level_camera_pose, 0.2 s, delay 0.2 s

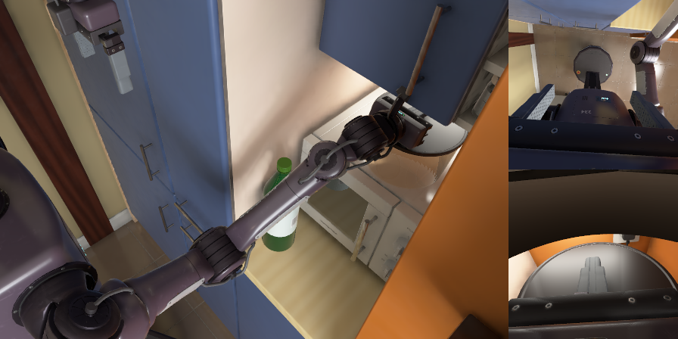R 357 607 663, 75 24 61, 63 -1 -77, 0. L -232 406 545, 0 100 0, 66 0 -75, 110. Camera 1040, 0 77 64, 100 0 0
R589652416575524561563499423000 L442601386500600500566500425110

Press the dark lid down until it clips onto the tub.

R591660417573533560563500423000 L442602386
